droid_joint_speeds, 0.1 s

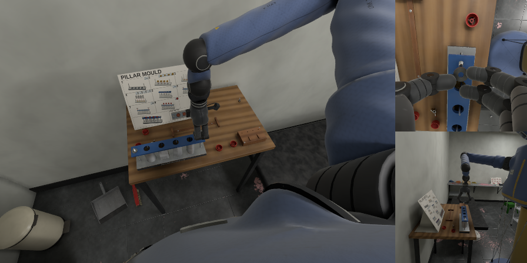R joints 104 45 -117 133 -70 -6 4, 545 -208 158, 1 1 -100, -99 14 -1, 9, tips 0 -19 159, 15 17 161, -15 8 159. Torso joints 825. Head -22 53. Camera 125 -35 782, 55 -22 -81, -38 -92 0

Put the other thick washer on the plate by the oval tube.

[-0.02, 0.03, -0.01, -0.01, 0.01, -0.02, -0.04, 1.00, 0.000, 0.000, 0.000, 0.000, 0.000, 0.000, 0.000, 0.000, 0.000, 0.000, 0.00, 0.00]
